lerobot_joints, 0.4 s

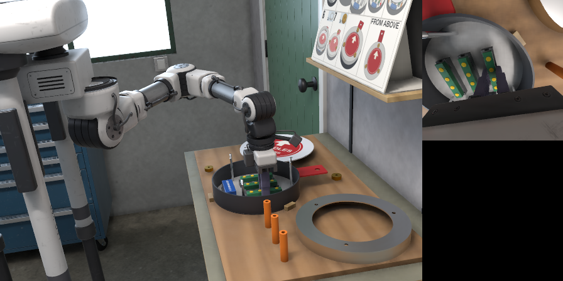R joints -57 94 90 126 -92 -87 -69, 630 -42 41, 1 0 -100, 0 -100 0, 15. Torso joints 645. Base. Camera 426 -1020 564, 8 93 -35, 99 -12 -10
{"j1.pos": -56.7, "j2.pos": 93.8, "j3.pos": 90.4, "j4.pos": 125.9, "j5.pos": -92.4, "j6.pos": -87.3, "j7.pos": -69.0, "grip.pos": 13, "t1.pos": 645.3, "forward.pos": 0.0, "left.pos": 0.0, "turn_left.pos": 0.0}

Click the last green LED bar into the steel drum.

{"j1.pos": -56.7, "j2.pos": 93.8, "j3.pos": 90.4, "j4.pos": 125.8, "j5.pos": -92.5, "j6.pos": -87.3, "j7.pos": -68.9, "grip.pos": 27, "t1.pos": 645.5, "forward.pos": 0.0, "left.pos": 0.0, "turn_left.pos": 0.0}
